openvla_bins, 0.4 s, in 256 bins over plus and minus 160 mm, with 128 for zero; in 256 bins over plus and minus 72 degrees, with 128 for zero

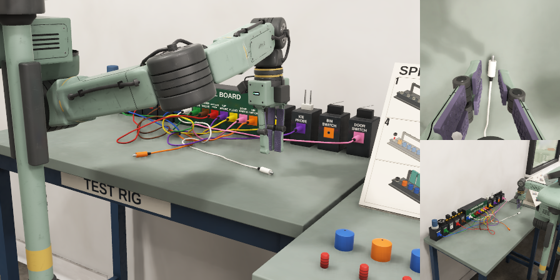R 134 10 1200, 4 97 22, -71 18 -68, 21. Base. Camera 394, 1 -96 -26

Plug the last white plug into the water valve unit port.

126 131 131 128 130 129 46 128 128 128
